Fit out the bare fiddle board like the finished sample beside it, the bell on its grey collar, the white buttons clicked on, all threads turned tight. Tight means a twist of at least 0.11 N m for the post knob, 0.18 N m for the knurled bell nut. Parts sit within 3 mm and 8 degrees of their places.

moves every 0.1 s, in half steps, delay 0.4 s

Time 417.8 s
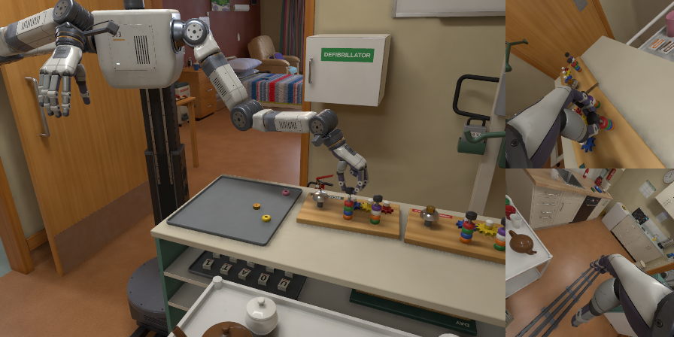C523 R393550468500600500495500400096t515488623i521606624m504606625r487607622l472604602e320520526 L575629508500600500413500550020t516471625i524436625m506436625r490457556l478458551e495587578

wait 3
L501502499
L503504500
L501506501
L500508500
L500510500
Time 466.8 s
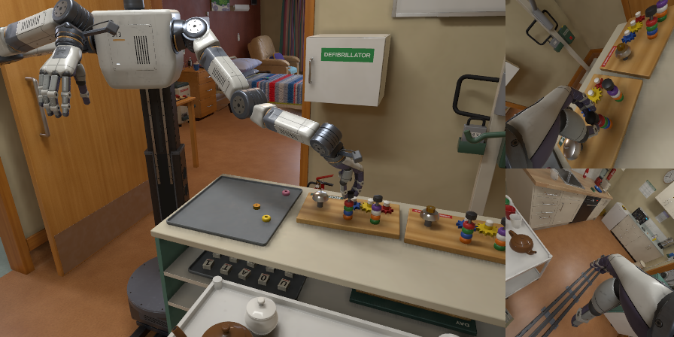C523 R393550468500600500495500400096t515488623i521606624m504606625r487607622l472604602e320520526 L575633508500600500416500445022t515472625i524435626m506435626r490460566l478461560e497570553

L499498501500502500500t501492498m500504498r500500497
L499498501499528501500r500500497l500500498
L499500501499560501500m500505498l500500498
L499498501499586499500t500493498r500500497l500500498
L499498501499598499500
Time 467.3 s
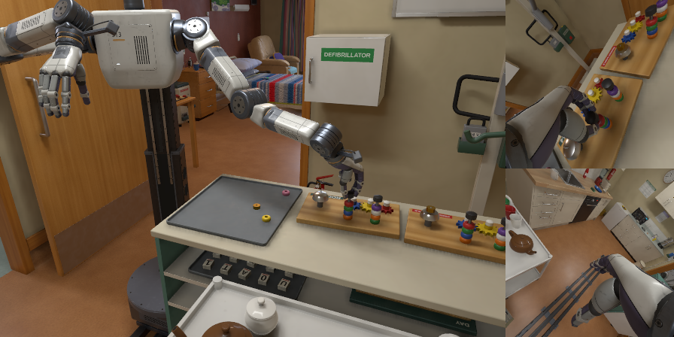C523 R393550468500600500495500400096t515488623i521606624m504606625r487607622l472604602e320520526 L575633507500600500416500445021t515471624i524435625m506435625r490460563l479460557e497570553

L499498501499602499500r500499497l500499498
L501498501500602500500t499491497l500499498
L500498500500604500500t499490497i500506498m500506498r500499498l500499498
L500498500499606501500t499489497i500507498l500499498
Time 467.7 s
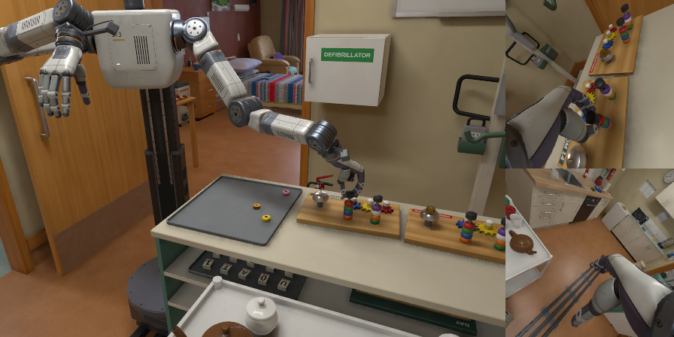C523 R393550468500600500495500400096t515488623i521606624m504606625r487607622l472604602e320520526 L575633508499600500403499478021t516471624i523435626m506435625r490460560l479460555e493581563

L501498501499602501500r499499499
L501498501499602501500t501489497i499506498r499499499
L500496500499600501500
L500496500497598503500
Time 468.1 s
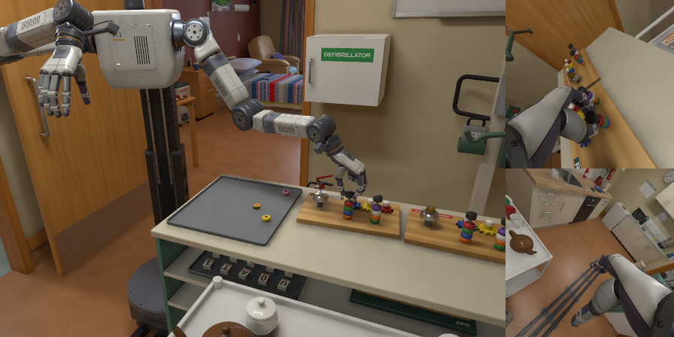C523 R393550468500600500495500400096t515488623i521606624m504606625r487607622l472604602e320520526 L575633508500600501412499548021t515471624i523435626m506435625r490459558l478459552e497586580

L500496500497588503500
L500494500497554500500
hold
Lt500489497i499504499m500505498r500499499
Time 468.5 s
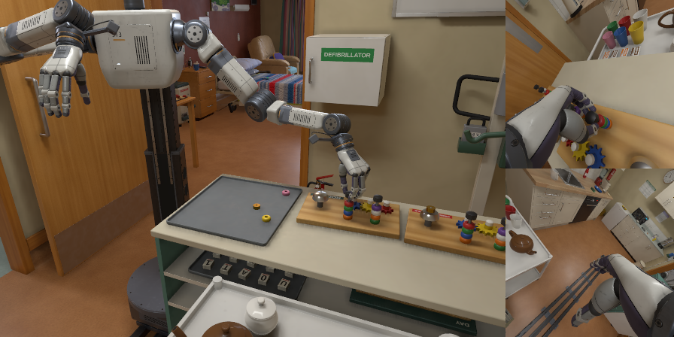C523 R393550468500600500495500400096t515488623i521606624m504606625r487607622l472604602e320520526 L575633508500600501465499594020t515471624i524436625m506435625r490458556l478458551e509578587

Li499505499
hold
L500496500500498500500t500495499i500503499m500503499
L499496499500492500500t500501500i500500499m500499500r500501500
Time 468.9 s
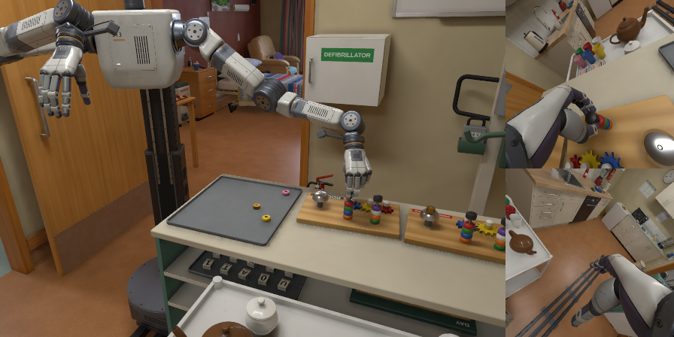C523 R394550467500600500495500400096t515488623i521606624m504606625r487607622l472604602e320520526 L575633508500600500505500600020t515471624i524436625m506436625r490458556l478458551e516569580

L499496499500466500500t500502500i500498500m500498500
L499498501500434500500t500503500i500496500m500497500
L497502503501412501500m500497500e455564548
L497502500500404500500t500501500i500498500m500497500r500500501l500500501
L499502499500402500500
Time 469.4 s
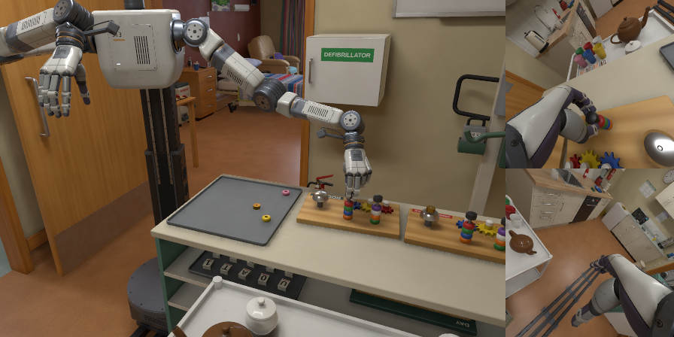C523 R393550467500600500495500400096t515488623i521606624m504606625r487607622l472604602e320520526 L575633508500600500503500600022t515472624i524435625m506435625r490457556l478458551e515569580

L500500497500400500500
L500502497500398500500r500500503l500500501
L500502497503396500500r500501504l501503503
L499502499503396500500i500499500r500501503l501501503
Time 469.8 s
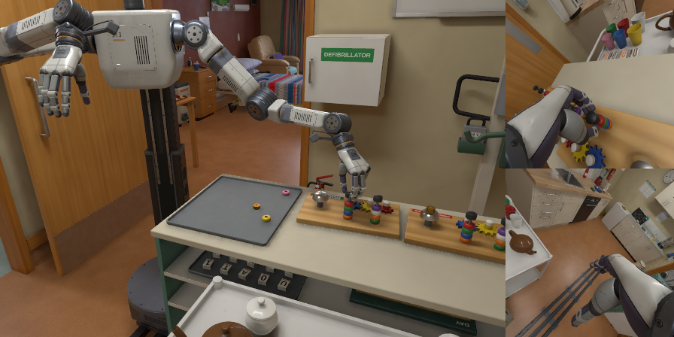C523 R393550468500600500495500400096t515488623i521606624m504606625r487607622l472604602e320520526 L575633508499600500451500587028t515475624i524432625m506432625r490458556l478458551e508581588

L499500499503396500500r500501506l501503504
L497502497503398500500l501502503
L500500497503400500500r500500504l501501503
L499500499503416500500r500500502
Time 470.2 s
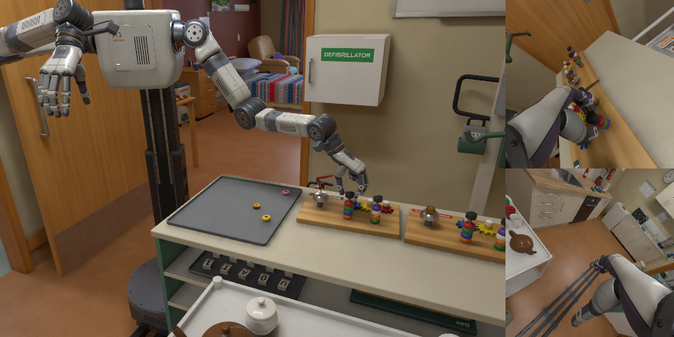C523 R393550468500600500495500400096t515488623i521606624m504606625r487607622l472604602e320520526 L575633508499600499406500534029t515475624i524432625m506431625r490459559l478459553e498586580

L500498500503452500500
L499500501l500500501
Ll500500501
hold
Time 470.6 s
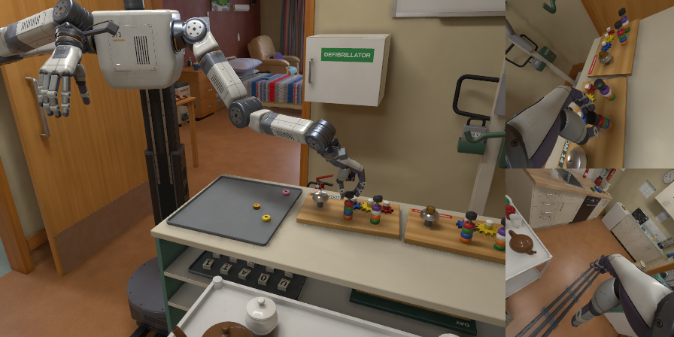C523 R393550468500600500495500400096t515488623i521606624m504606625r487607622l472604602e320520526 L575633507500600499407500464029t515475624i524431625m506431625r490460565l479462557e495578561

hold
hold
Lt500495500i500504500m500505500
hold
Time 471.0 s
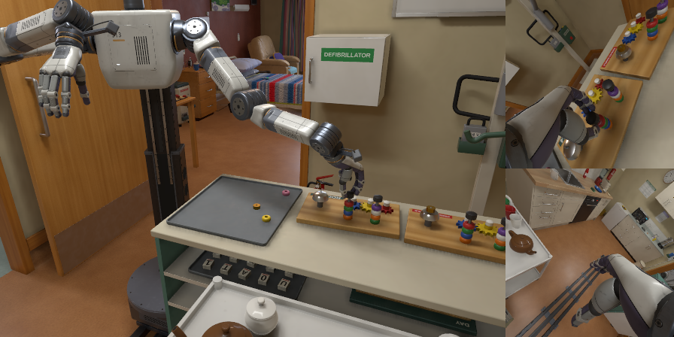C523 R393550468500600500495500400096t515488623i521606624m504606625r487607622l472604602e320520526 L575632508501600500416500445029t515475624i524431625m506431625r490460566l479461559e497571554

Li500504500m500505500
Lt500499500m500501500
Lt500496499m500502499
Lt501491498i499503499m500504498r500500497l500499498
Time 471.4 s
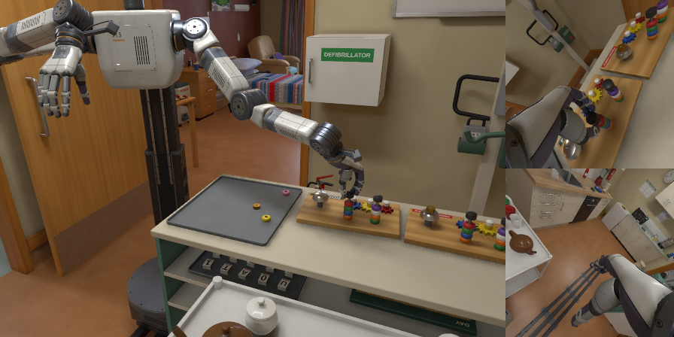C523 R393550467500600500495500400096t515488623i521606624m504606625r487607622l472604602e320520526 L575633508500600500416500445028t515474624i524431625m506432625r490460566l479461559e497571554

Lt501487496i499505498m500506497l501500497
Lr500500497
Li499506499m500507498r500500497l501499498
L500500500500502500500t501489497r500500497l501499498
L499500499499516501500l500500498
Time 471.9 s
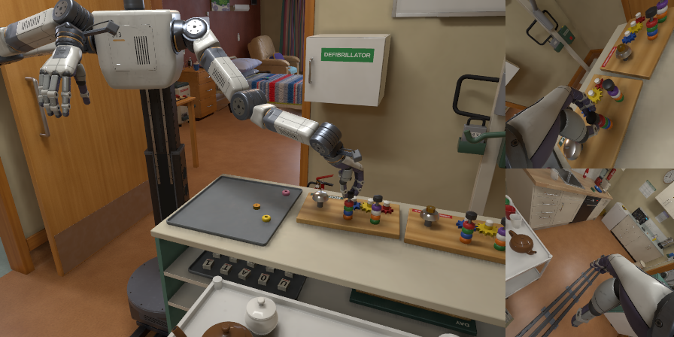C523 R393550468500600500495500400096t515488623i521606624m504606625r487607622l472604602e320520526 L575633508500600500416500445022t515471624i524434625m506435625r490460565l479461559e497571554

L499500499499548501500r500500497l500500498
L500500500500576500500
L500502500500592500500r500499497l500499498
L500502500500600500500
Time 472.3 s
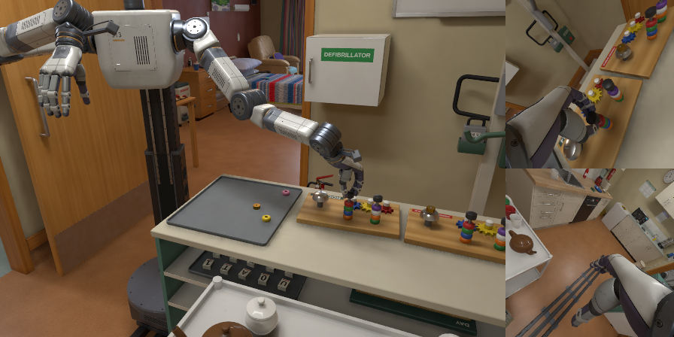C523 R393550468500600500495500400096t515488623i521606624m504606625r487607622l472604602e320520526 L575633508500600500416500446020t515470624i523435625m506436625r490460561l479460555e497571554

L500502500499604501500
L500502500499606501500m500506498r499499499l500499499
L500502500499602501500
L499502499499602501500
